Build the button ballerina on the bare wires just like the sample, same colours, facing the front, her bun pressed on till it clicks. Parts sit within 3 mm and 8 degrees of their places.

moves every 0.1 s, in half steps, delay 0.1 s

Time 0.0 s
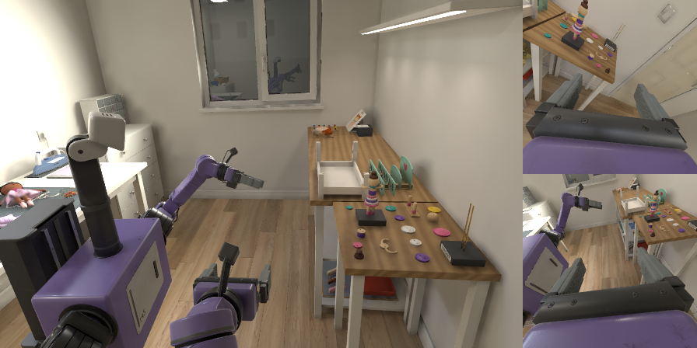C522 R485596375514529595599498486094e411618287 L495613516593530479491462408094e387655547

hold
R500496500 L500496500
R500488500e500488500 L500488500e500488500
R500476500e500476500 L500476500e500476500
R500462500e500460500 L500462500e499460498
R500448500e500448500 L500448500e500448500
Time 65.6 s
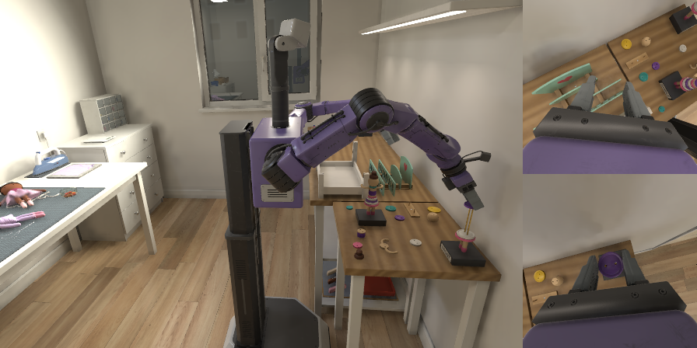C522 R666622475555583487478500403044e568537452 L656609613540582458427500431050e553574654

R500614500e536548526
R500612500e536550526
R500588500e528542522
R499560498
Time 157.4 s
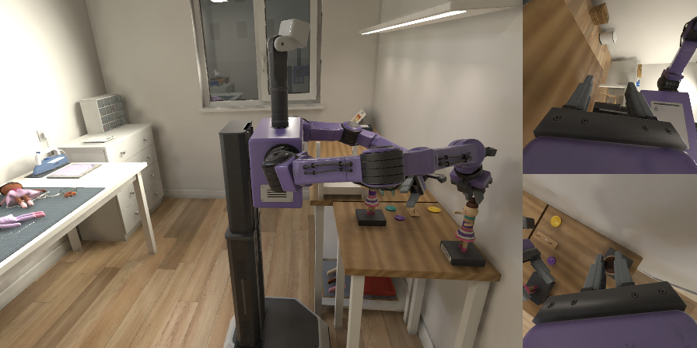C522 R666618476548583529553499415020e567564421 L629634514440531426457410497059e598591601

hold
hold
R500524500
R500514500
R500504500
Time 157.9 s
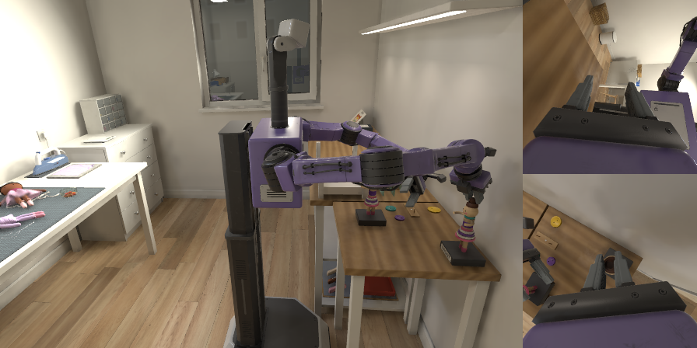C522 R666618476548583529553499415020e567564421 L629634514440531426457410497059e598591601

R500496500
hold
hold
hold
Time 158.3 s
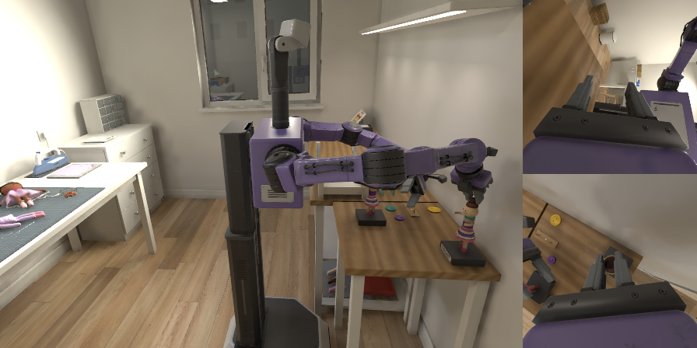C522 R666618476546584529553500415020e567564421 L630635513440531426457410497059e598591601

hold
R500498500500500500519
hold
hold
R498502501
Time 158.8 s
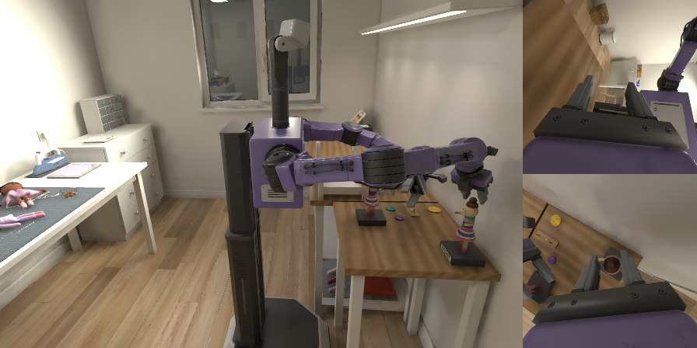C522 R666617476546584529553500415039e567563421 L630634513440531426457410497059e598591601

R498500501
R496492501
R490480497
R471468491502500499500
R450460481
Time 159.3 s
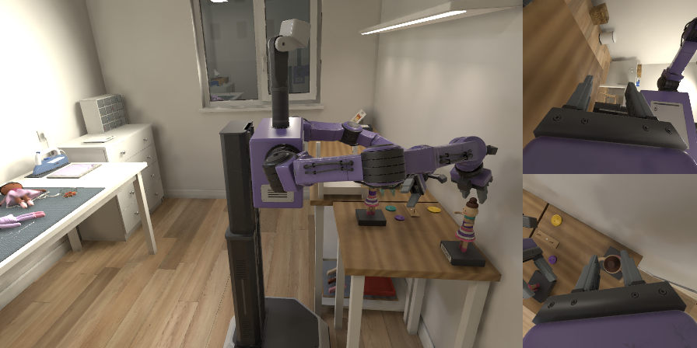C522 R665616476546584529553500415039e567563421 L630635513440531426457410497059e598591601

R429460472502500496500
R418466470502500496500
R424476473502500496500
R442486480
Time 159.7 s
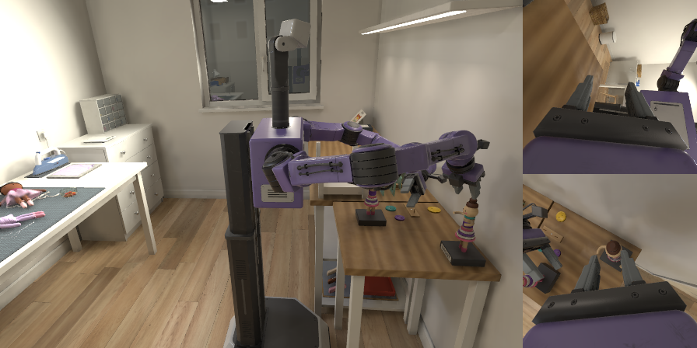C522 R655610472548583529553500415039e559560414 L630635513440531426457410497059e598591601

R465494488502500499500
hold
hold
hold
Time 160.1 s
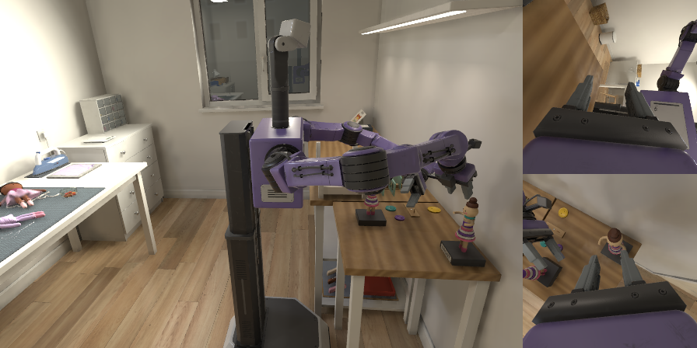C522 R649609470549582530553500415039e552560408 L630635513440531426457410497059e598591601

hold
hold
hold
hold
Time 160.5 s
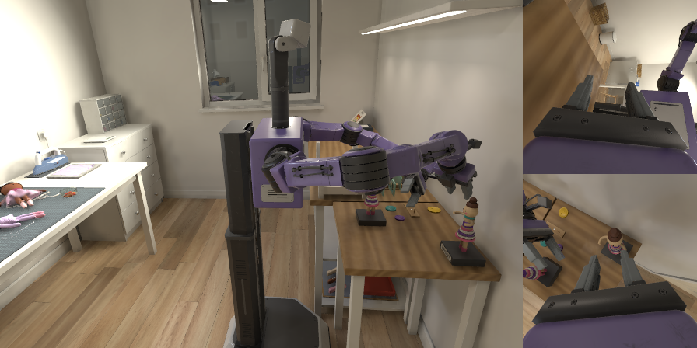C522 R649609470549582530553500415039e552560408 L630635513440531426457410497059e598591601

hold
hold
hold
hold
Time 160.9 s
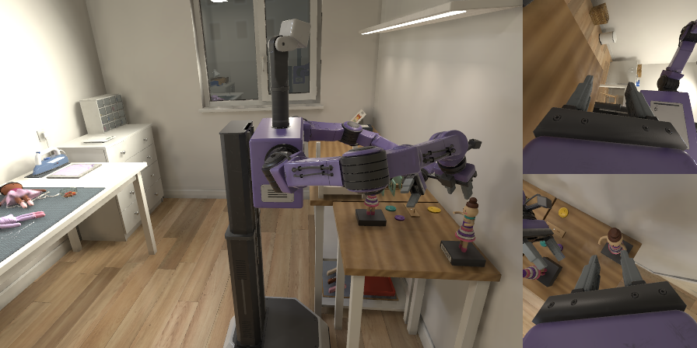C522 R649609470549582530553500415039e552560408 L630635513440531426457410497059e598591601

done
